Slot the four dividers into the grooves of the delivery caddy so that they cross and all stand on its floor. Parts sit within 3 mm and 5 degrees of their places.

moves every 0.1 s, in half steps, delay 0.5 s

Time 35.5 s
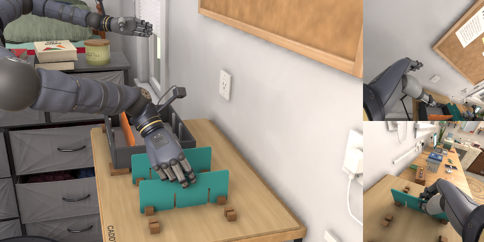C523 R504618438545589505525492404000t515537624i524551625m504550625r491538559l480538554e425551404 L456561619547514413412506454096t515512623i521394624m504394625r487393622l472396602e334543656

R495424512500482500500
R490452521500474500500
R488474531500466498500
R485486537500462498500
R485490539500462500500
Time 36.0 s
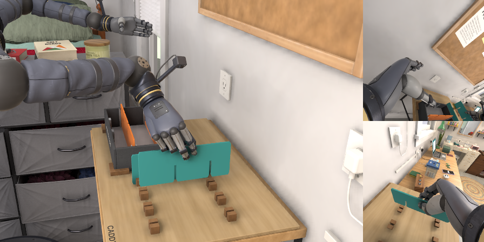C523 R504595438544589506528493404000t515537624i524551625m504550625r491538559l480538554e420550401 L455561620547514413412506454096t515512623i521394624m504394625r487393622l472396602e334543656

R485492541500462500500
R485492541500462500500
R485492539500462500500e479514490
R485494539500462500500e479514492
R485494541500460500500e481510493
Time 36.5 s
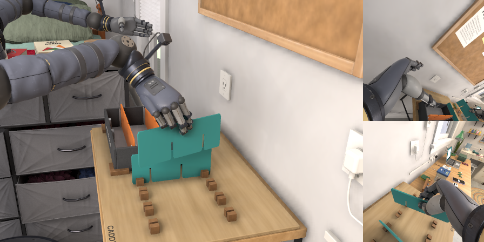C523 R500587447541589519556492417000t515537624i524551625m504550625r491538559l480538554e414551397 L455561619547514413412506454096t515512623i521394624m504394625r487393622l472396602e334543656

R485494541500460500500e484508497
R485494541502462500500
R487494541502462500500
R487498539500462500500
R485496539500462500500
